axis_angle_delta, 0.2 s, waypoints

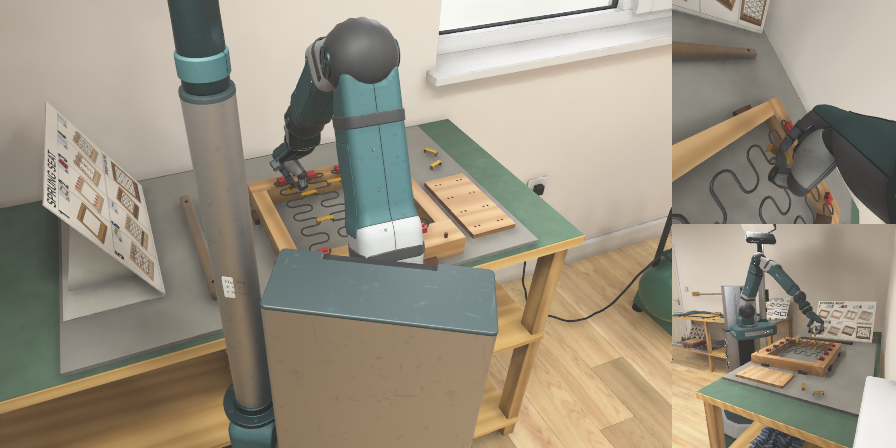R 508 243 113, 8 -19 -98, 71 70 -8, 2, tips 17 31 107, 19 52 108, 6 44 69. Base. Camera -540 -33 830, 78 14 -61, 17 -99 -1

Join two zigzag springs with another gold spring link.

position: -1.7 -6.5 -0.3; rotation: -0.08 -0.07 -0.99 5.5; gripper: 0.0; thumb: 0.0 0.1 -0.1; index: 0.0 -0.2 -0.1; middle: 0.0 0.0 0.0
base: 0.0 0.0 0.0
